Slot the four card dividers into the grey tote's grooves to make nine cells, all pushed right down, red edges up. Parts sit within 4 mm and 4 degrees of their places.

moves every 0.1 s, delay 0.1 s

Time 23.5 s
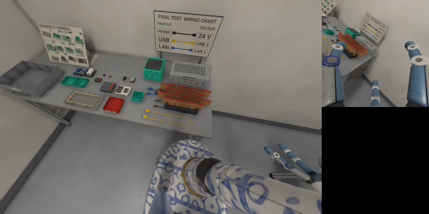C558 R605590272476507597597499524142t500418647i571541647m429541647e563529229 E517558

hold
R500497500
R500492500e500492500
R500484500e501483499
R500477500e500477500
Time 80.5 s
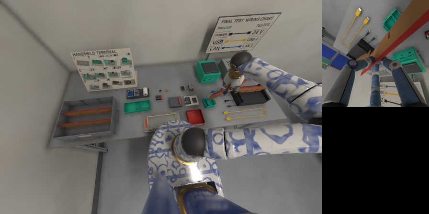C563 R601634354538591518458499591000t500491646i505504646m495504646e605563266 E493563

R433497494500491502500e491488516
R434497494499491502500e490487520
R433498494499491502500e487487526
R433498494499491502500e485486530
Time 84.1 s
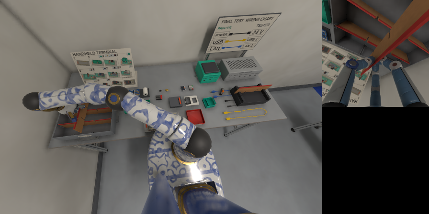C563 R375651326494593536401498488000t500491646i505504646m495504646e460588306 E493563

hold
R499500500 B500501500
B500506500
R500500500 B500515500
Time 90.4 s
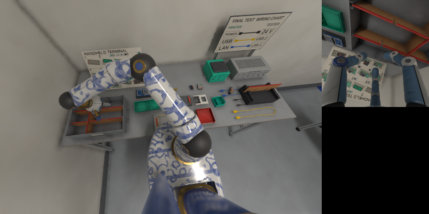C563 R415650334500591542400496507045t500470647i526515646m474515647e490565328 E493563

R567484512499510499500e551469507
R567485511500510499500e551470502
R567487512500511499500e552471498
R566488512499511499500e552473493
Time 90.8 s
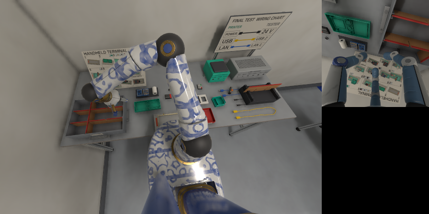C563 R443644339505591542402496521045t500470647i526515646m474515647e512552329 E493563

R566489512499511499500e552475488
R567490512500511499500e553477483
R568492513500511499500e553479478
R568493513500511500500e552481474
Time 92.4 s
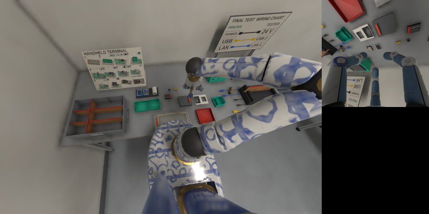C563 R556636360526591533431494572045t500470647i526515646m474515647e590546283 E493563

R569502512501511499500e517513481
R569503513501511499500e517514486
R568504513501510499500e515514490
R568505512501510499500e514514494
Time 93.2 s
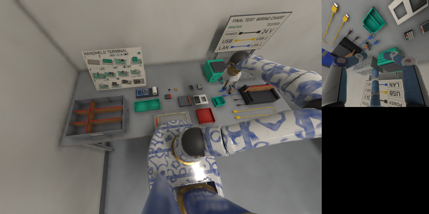C563 R610640369534590526454492588045t500470647i526515646m474515647e601558276 E493563

R567509513501510499500e513522512
R567510513502510499500e512524515
R567511513502510499500e511526518
R567511512501510498500e509527523
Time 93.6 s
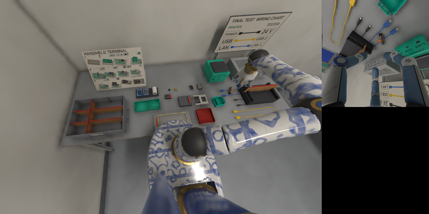C563 R638644374537590522467491594045t500470647i526515646m474515647e607567280 E493563

R565512512501510498500e508530528
R562512512501510498500e505532530
R555512511501508499500
R546511510501507498500
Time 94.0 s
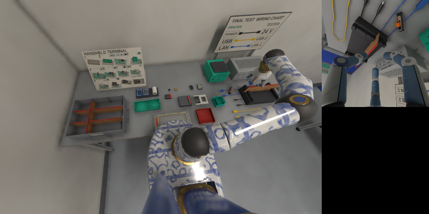C563 R665649379540590517480491598045t500470647i526515646m474515647e610580291 E493563

R535508508501506498500
R525505506501504498500
R514503504
hold
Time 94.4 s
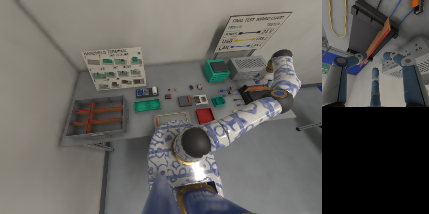C563 R679652382541590515487490599045t500470647i526515646m474515647e609590303 E493563

hold
hold
hold
R500500500
B500497500
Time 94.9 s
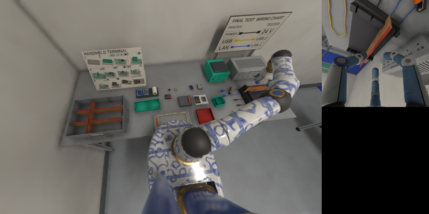C563 R679652382542589515487490599045t500470647i526515646m474515647e609591304 E493563

B500488500
B500477500
B500469500
B500467500
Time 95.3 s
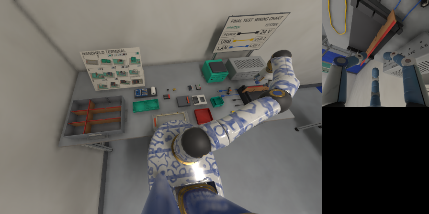C563 R679652382542589515487490599045t500470647i526515646m474515647e609591304 E493563

B500471500
B500479500
B500490500
hold
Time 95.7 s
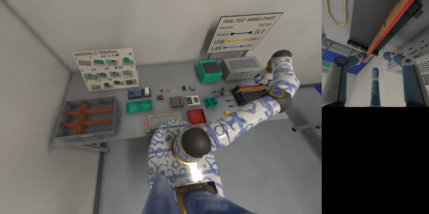C563 R679653382542590515487490599045t500470647i526515646m474515647e608591304 E493563

hold
hold
R501501500t500501500
R500505500499500500500t500505500i496498500m504497500
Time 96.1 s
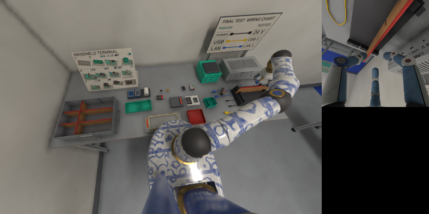C563 R679652382542589515487490599045t500470647i526515646m474515647e609591304 E493563

R501511500498500500500
R501517500t500505500i496498500m504498500
R501521500499501500500t500505500i496498500m505498500
R501521499t500505500i496498500m504498500
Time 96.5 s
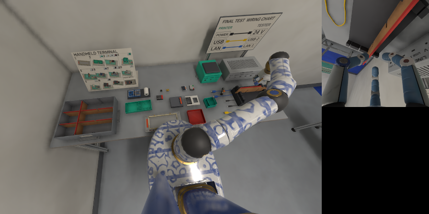C563 R680657382542590513487492599036t500475647i523513646m478513647e609593305 E493563

R500518500t500505500i496498500m504497500
R500513500t500505500i496497500m504497500
R500509500t500505500i496497500m504497500
Rt500505500i496497500m505498500
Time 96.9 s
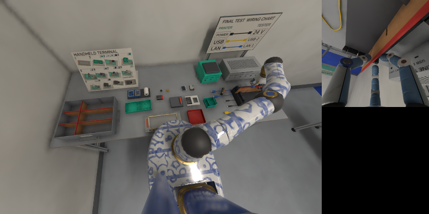C563 R680665382542590512488492599023t500482647i518510647m483510647e609597307 E493563

Rt500505500i496498500m505498500
Rt500505500i496498500m505498500
Rt500505500i496498500m505497500
Rt500501500i496498500m505497500
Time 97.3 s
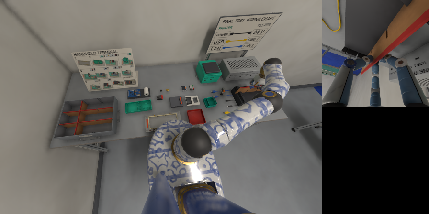C563 R680665382542590512488492599012t500487647i513508647m488507647e609597307 E493563

Ri495497500m505497500
Ri495497500m505497500
Rt500500499i495497500m505497499
Ri495497500
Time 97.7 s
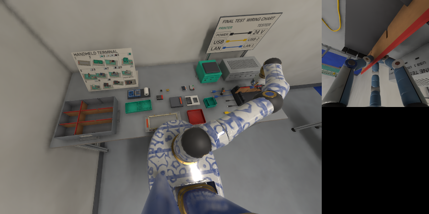C563 R680665382542590512488492599006t500487647i509505647m493505647e609597307 E493563

Rt500507497i494497496m507495495
Rt500517492i482490487m519489486
Rt500525485i473485475m529483474
Rt500526483i471484473m531482471
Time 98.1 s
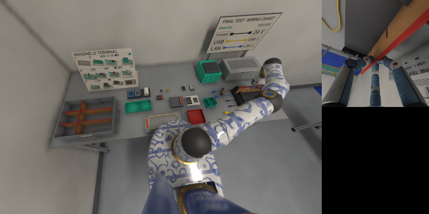C563 R680666382542590512488492599000t500489646i506503646m495503646e609597307 E493563

Rm530482472
R499497500
R499492500t500524484
R500484500
R500477500
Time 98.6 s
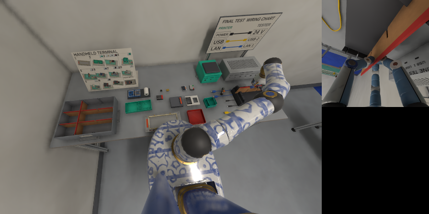C563 R680664382542590512488492599000t500490646i506503645m496503646e609596306 E493563

R500470500
R500467500e498489502
R499469500
R500475500
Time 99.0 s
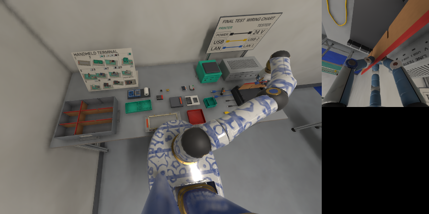C563 R680653382542590513488492599000t500490646i505503645m496503646e608591306 E493563

R500482500
R499489500
R500494500
hold
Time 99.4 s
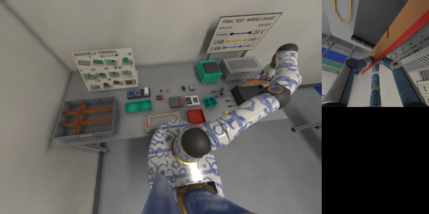C563 R680645382542590512488492599000t500490646i505503645m496503646e607588307 E493563

hold
hold
R488497498500498500500
R475495496500496500500
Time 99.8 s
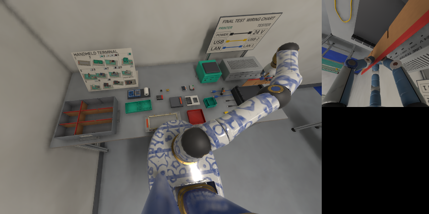C563 R679644382542590512488492599000t500490646i505503645m496503646e607588307 E493563

R462492492500494500500e506474465
R452491491500492501500e503472463
R443489489500491501500e499469464
R437489488499490501500e495468467
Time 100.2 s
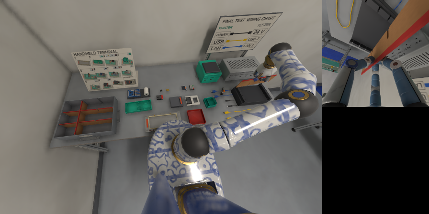C563 R662640379542589517478492597000t500490646i505503645m496503646e608577294 E493563

R434489488499490501500e492470471
R434490488499490502500e489472475
R434491488499490502500e487475479
R434491488499490502500e487477482
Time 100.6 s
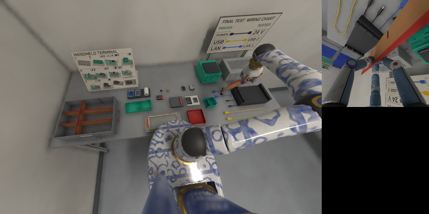C563 R635636374539589522464492593000t500490646i505503645m496503646e605564281 E493563

R434492488499489502500e487479485
R434493488499489502500e486480487
R434493488499490502500e486482491
R433494489499490502500e486484494
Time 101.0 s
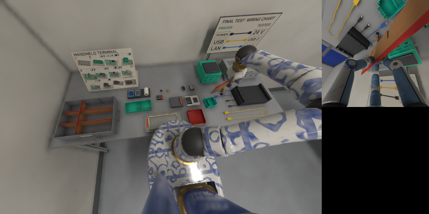C563 R603632368534590528449492586000t500490646i505503645m496503646e597552273 E493563

R434495489500490501500e486485497
R433496488500489501500e487487500
R433496488499489502500e487488504
R433497488499489502500e487489508
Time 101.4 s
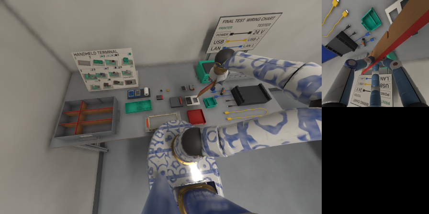C563 R579631364530590532439492579000t500490646i505503645m496503646e592547273 E493563

R433498489499490501500e486489512
R433498488499490501500e484489517
R433499488499489501500
R433500488499489502500
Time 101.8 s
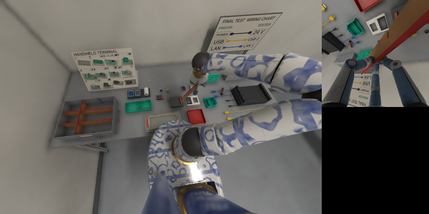C563 R548630358524590536427493567000t500490646i505503645m496503646e583540280 E493563

R432501488499489502500
R432502489499489502500
R432503488500489501500
R432504488500489501500
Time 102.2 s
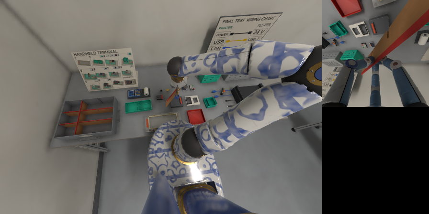C563 R523630353518591538418492557000t500490646i505503645m496503646e573536288 E493563

R432504488499489502500
R432504488499489502500e452491518
R433505488499490502500e452495519
R433506488499489502500e456501523
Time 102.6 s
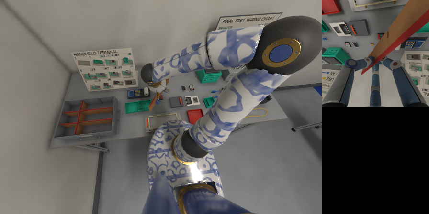C563 R495632348513591540411492545000t500490646i505503645m496503646e552530296 E493563

R433507488500489501500e460509531
R433508488500489501500e461516537
R433509488499490502500e460520537
R433509488499490502500e457523533
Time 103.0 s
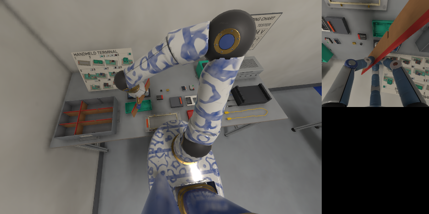C563 R464636343505591541405492529000t500490646i505503645m496503646e530535312 E493563

R434510488500489501500e454525528
R434511488500489501500e452528523
R434512488500489501500e452529517
R435513488500490501500e451530511
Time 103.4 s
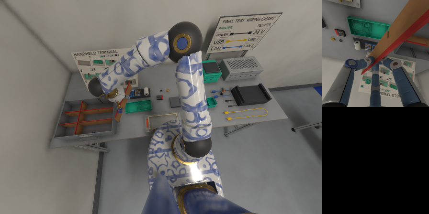C563 R440640338500591541402492517000t500490646i505503645m495503646e515544321 E493563

R435514488500490501500e451531506
R435514488500489502500e453532501
R436515488500489502500e454534497
R439515489500490501500e456534492
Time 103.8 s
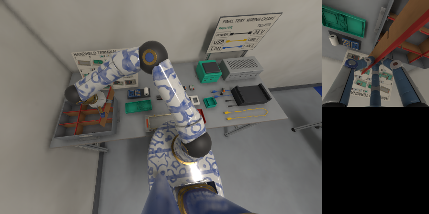C563 R413646333494592539400492502000t500490646i505503645m495503646e494557324 E493563

R446514491500491501500e461531489
R456513492501493502500e469527489
R466510494501494502500
R475507496
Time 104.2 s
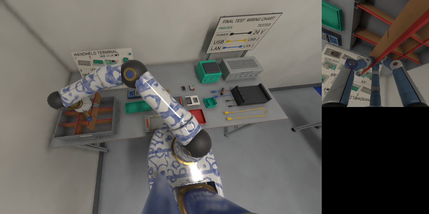C563 R390652329489592538401492490000t500490646i505503645m495503646e475573319 E493563

R486504498500497501500
R495501499
hold
hold
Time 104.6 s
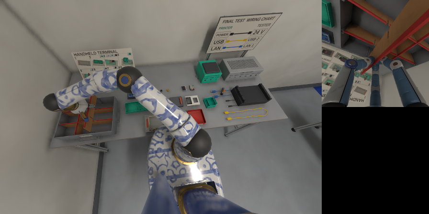C563 R386653328487592538401491488000t500490646i505503645m495503646e472575317 E493563

hold
R500505500500501499500
R499510500500501497500
R498511500
R499510500
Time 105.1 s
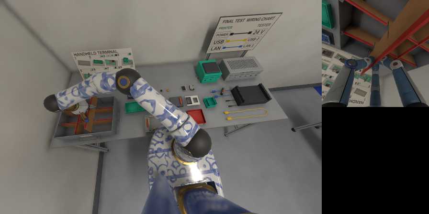C563 R386657329490592538401494489000t500490646i505503645m495503646e471578317 E493563

R501508501
R500506501
R500504502501500500500
R500503501502500500500
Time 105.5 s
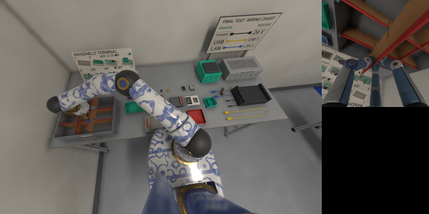C563 R386659329490592538401494489000t500490646i505503645m495503646e470579317 E493563

R500503499504500501500
R500503498504500501500
R501502498
R501503498501500500500
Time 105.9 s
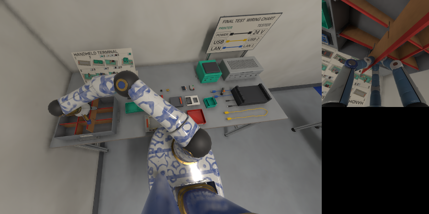C563 R386661329489590543401494488000t500490646i505503645m495503646e469579316 E493563

R500505499
R500506499
R500504500
hold
